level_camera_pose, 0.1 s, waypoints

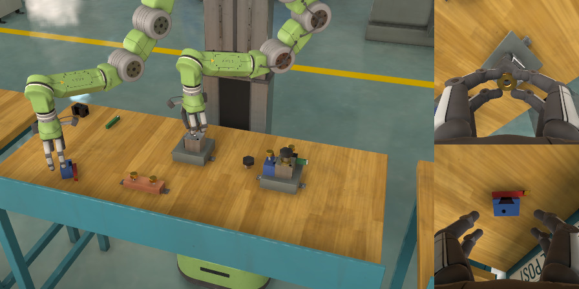R -546 912 1251, 0 100 0, 28 0 -96, 93, tips 19 -54 146, 18 54 146, -18 53 147, -18 -54 146. L -94 879 1347, 0 100 0, -38 0 92, 14, tips 19 15 130, 18 -15 131, -18 -14 131, -18 15 131. Base. Camera 991, -1 57 82, 100 2 0
R363728563500600500528500404093t500500500i500500500m500500500r500500500 L477720587500600500462500592014t500500500i500500500m500500500r500500500 B500500500

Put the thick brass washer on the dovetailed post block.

R363728563500600500529500404093i500501500 L476723586500600500462500592000t500497498i500508496m500508496r500492496 B501501500
